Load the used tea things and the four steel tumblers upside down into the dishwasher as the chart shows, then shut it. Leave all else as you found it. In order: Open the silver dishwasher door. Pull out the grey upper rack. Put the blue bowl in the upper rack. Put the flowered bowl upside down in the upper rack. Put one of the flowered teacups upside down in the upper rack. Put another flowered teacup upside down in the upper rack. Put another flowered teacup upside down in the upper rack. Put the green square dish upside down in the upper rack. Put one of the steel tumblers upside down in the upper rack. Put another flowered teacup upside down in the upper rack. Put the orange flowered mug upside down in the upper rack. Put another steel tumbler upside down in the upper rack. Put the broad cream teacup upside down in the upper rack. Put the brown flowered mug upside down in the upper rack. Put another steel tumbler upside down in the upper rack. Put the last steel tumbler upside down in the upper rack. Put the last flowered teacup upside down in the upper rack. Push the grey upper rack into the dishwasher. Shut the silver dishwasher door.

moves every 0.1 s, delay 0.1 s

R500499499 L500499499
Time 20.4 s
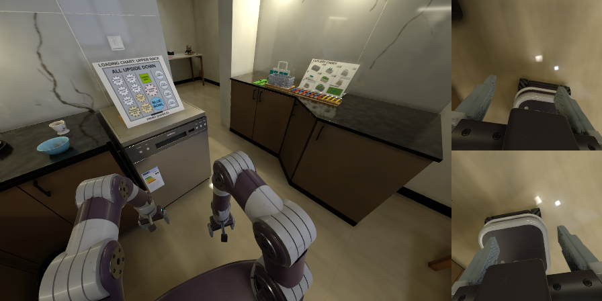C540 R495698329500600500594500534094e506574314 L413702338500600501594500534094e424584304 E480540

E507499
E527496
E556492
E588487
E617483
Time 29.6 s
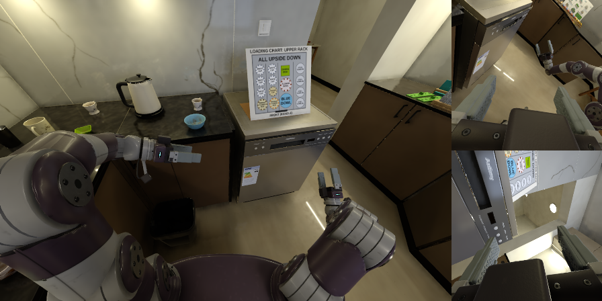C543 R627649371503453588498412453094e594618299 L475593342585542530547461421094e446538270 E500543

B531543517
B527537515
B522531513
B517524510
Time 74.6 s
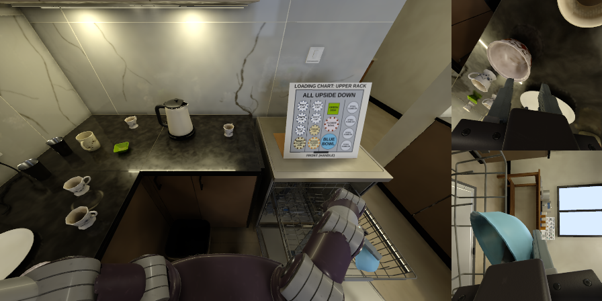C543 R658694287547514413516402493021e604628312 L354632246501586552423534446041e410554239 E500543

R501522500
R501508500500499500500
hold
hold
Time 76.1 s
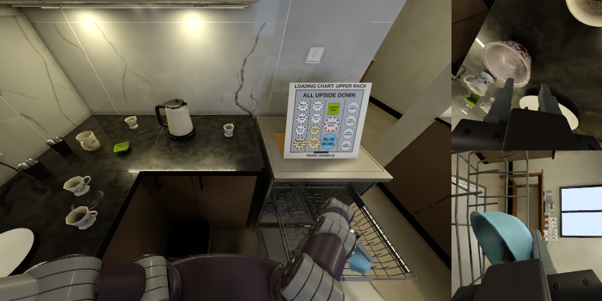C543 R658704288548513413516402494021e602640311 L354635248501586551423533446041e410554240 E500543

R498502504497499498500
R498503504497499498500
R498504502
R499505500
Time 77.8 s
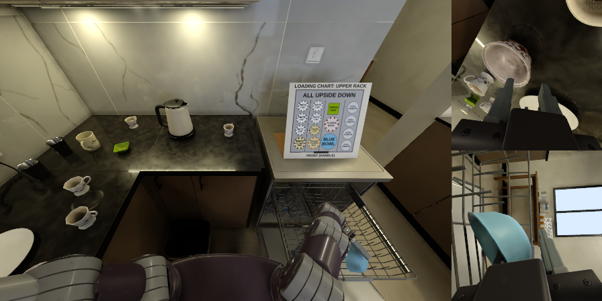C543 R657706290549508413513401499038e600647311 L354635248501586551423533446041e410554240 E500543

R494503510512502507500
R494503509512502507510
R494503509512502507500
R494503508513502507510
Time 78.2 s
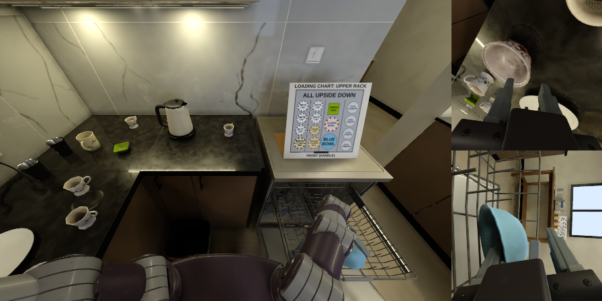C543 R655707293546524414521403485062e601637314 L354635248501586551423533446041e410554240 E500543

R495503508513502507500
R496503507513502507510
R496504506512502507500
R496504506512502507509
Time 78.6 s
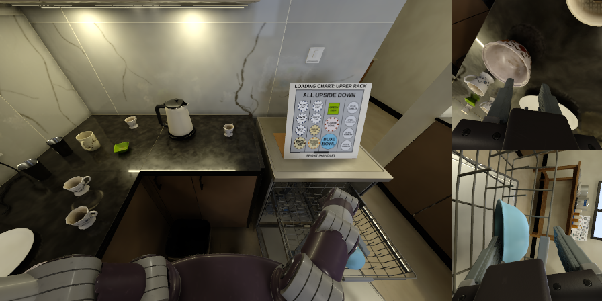C543 R653708297540545420530411465083e602627315 L354635248501586551423533446041e410554240 E500543

R497503505512502507500
R497503504513502507500
R496505505513502508500
R496506506512502507500
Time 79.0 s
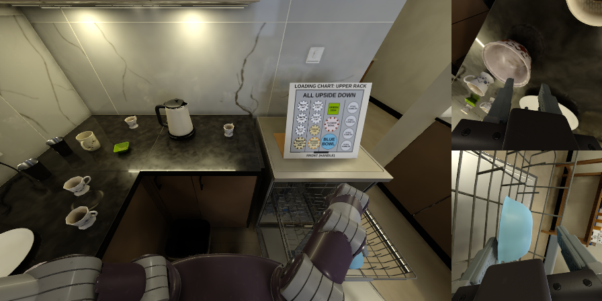C543 R652710299533562429538422450092e604618313 L354635248501586551423533446041e410554240 E500543

R497507505511501506500
R497507504509501505500
R497507503505501503500
R498507502 L500502501
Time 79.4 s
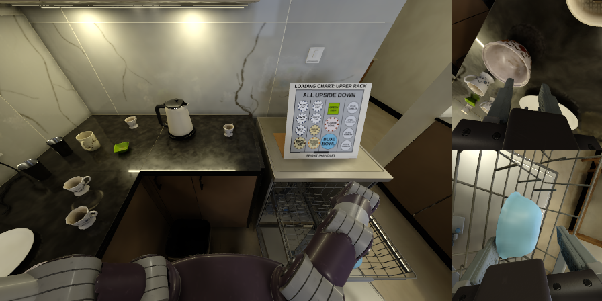C543 R650713301526575439543435438092e606613311 L354635248501586551423533446041e410554240 E500543

R498508502 L499512505
R497506503 L497523510500500501500
R495496509 L498526512
R492484516 L499523512
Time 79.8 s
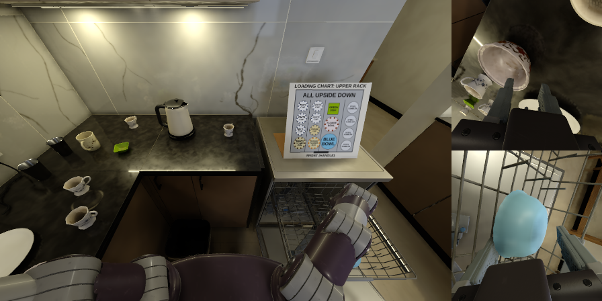C543 R649716302525576440544436437092e606616311 L353639250501586551423533446041e408556241 E500543

R492468520 L500519511
R493460518 L500515509
R496470511 L500508505
R498488503
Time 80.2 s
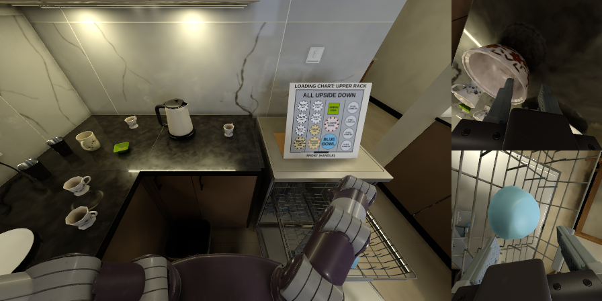C543 R646707309525576440544436437092e602607314 L353647254501586551422533446041e405558241 E500543

hold
L500499499500500501460
hold
L500499500
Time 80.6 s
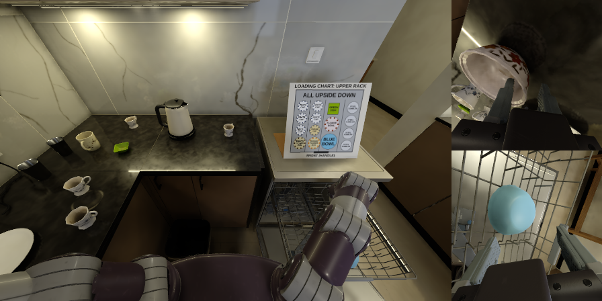C543 R645702311525576440544436437092e602605315 L353649255500586551422532446027e405558242 E500543

R500500500
L500500500
hold
hold
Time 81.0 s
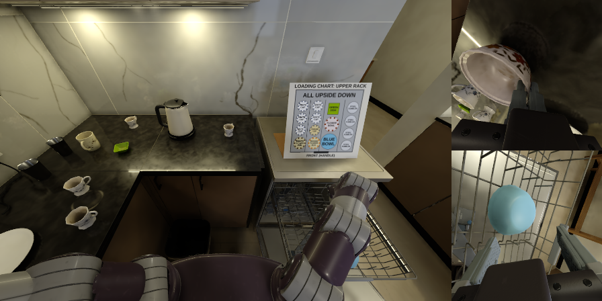C543 R645702311525576440544436437092e602605315 L353648255500586551422532446008e405558242 E500543

R507486490498498497500 L500489500
R516473478496495492500 L500477502500500499500
R527471464494492486500 L504472511502501497500
R535475455491489482500 L508476523504502495500
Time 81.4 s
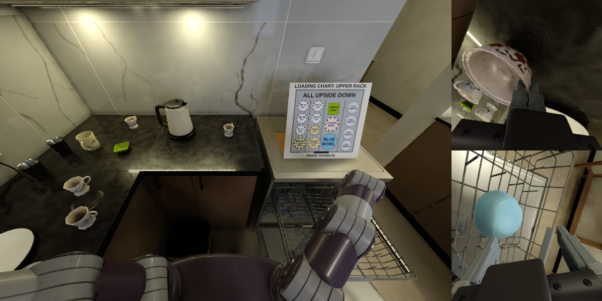C543 R650696305533572439541430441092e602600313 L353643256501586551423533446008e407556243 E500543

R541476455490485479500 L513485535505503493500
R542475462492482477500 L517493542505504492500
R539474473495479477500 L520498544505504491500
R535475484498478477500 L522499543506504490500
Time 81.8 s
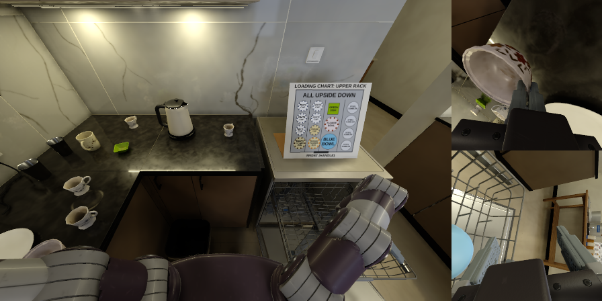C543 R665687289561553440531415456092e606595304 L358637268510583556424542451008e409553248 E500543

R530476496501476479500 L522499540505503490500
R524477506503474481500 L523499538505503490500
R517478517505474484500 L523499535504504491500
R510479525507473486500 L524500534504504491500
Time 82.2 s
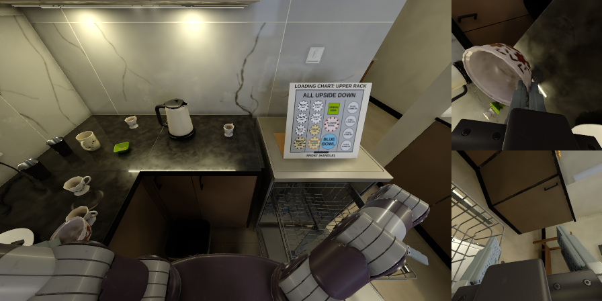C543 R678677286589530466517408464092e609594295 L367637286523577560428555458008e409553255 E500543

R502479533509472489500 L524499533504503491500
R494480538510471491500 L526499532503503490500
R486481543511470494500 L527499531503504490500
R479483547512470496500 L529499531503504489500
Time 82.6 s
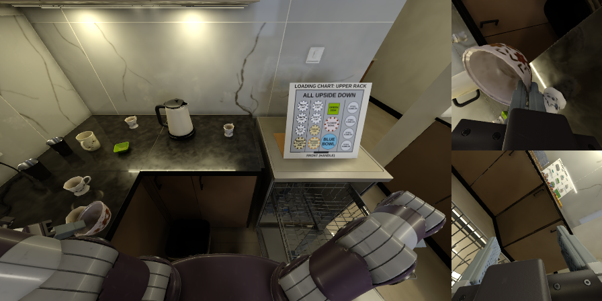C543 R679668298599516505517410460092e609592289 L378637300536570562434566464008e409553260 E500543

R473483549512470498500 L532499531502504489500
R467483549512470500500 L533498530502504489500
R459484550512470502500 L535498529501504488500
R453484550511470504500 L536499528501504488500
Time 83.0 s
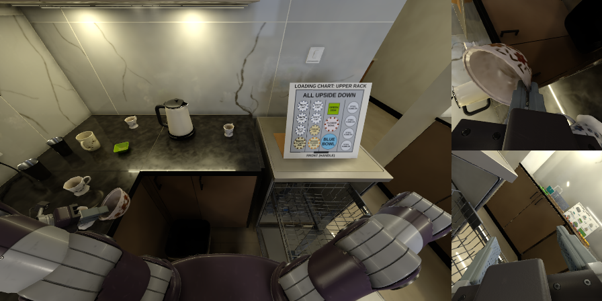C543 R666660321586509551535418455092e608588286 L393637314552561560444577470008e410554267 E500543

R449485547510470506500 L537499526501504488500
R444485545510470508500 L539498524500504487500
R439486542509470509500 L541498523499504487500
R436486538508470510500 L541499522499504487500
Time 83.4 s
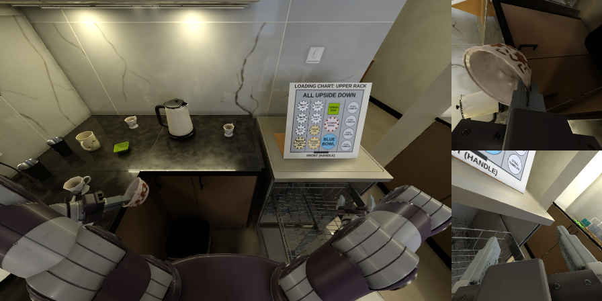C543 R647655338562506579556427462092e604584288 L407637324564552557455585473008e411555274 E500543

R434485533507470511500 L543498520499505486500
R434486528506471511500 L544498518498505486500
R434486523505472512500 L546498516497505486500
R434487518504473512500e493491510 L546498514496505486500e504505512
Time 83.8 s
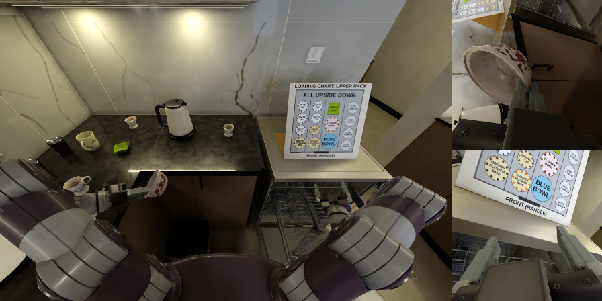C543 R617649353520504598580442486092e600579290 L427636334578539550472592472008e413557282 E500543

R435487512502473513500e497496507 L547498511495505485500e507507523
R435487507501473513500 L547499509494505485500
R434485501500472513500 L547499507493505486500
R432485496499471514500 L547499505493505486500
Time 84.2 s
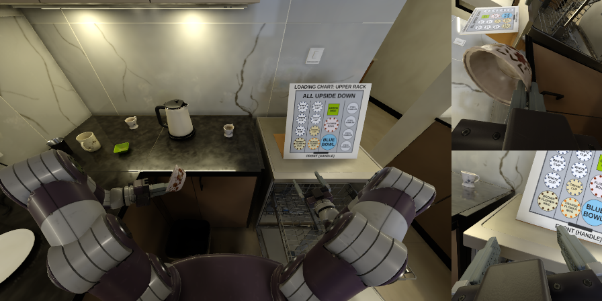C543 R593646358488503599589455512092e595576295 L445637338587527542487594467008e416561292 E500543

R434485489498471514500 L548498502492505486500
R436485484497471513500 L548498499491505486500
R439485477496471513500 L548499497490506487500
R443484472494471513500 L548499494489506487500
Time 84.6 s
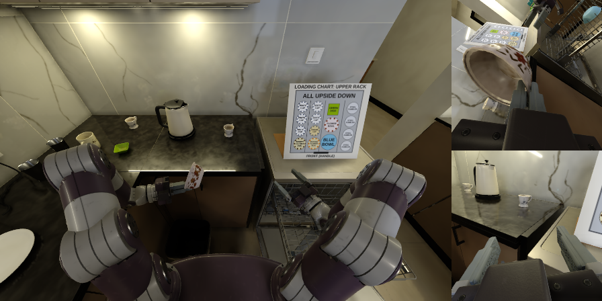C543 R566640354450500587584473548092e590572297 L465636340593514533502590457008e423564301 E500543

R447484466493471512500 L547499492487506488500
R451483460493471511500 L547499489486506488500
R456483456492471511500 L546500487486506489500
R460484457491474510500 L543500485486506490500
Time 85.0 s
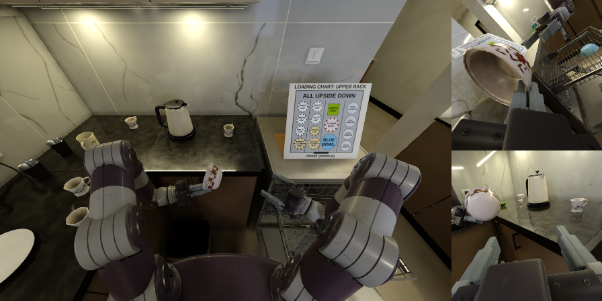C543 R542633339418496557557495582092e585568298 L488636336598500521513578438008e433569310 E500543

R457487473494481508500 L540500484485506491500
R457491491497488505500 L533500484487505493500
R471495499 L519500490492503496500
R489497499
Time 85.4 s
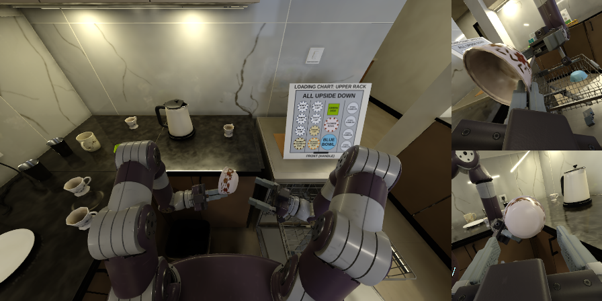C543 R524629330407491537536507593092e577566302 L503636331599493514516563424008e445573316 E500543

L501499498
hold
hold
R499499499
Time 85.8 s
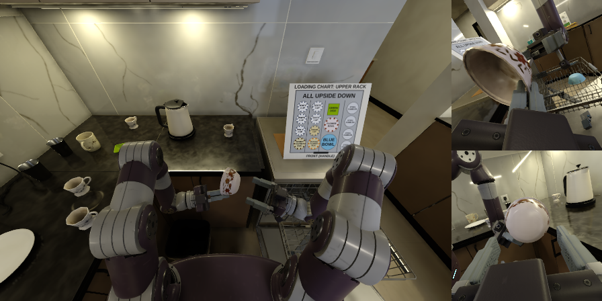C543 R524628330407491536536507593092e575566303 L504636330599492514516562423008e446573317 E500543

R492499501500501500500e491500498 Le500501496
R479499504501503500500
R472498507501505501500
R472497510501504501500
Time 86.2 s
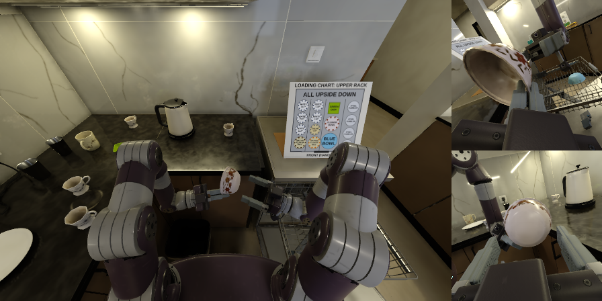C543 R518626331408491539538506592092e571564303 L504635330599492514516562423008e446572316 E500543

R476498510501503500500
R481498508
R488498504
R495498502
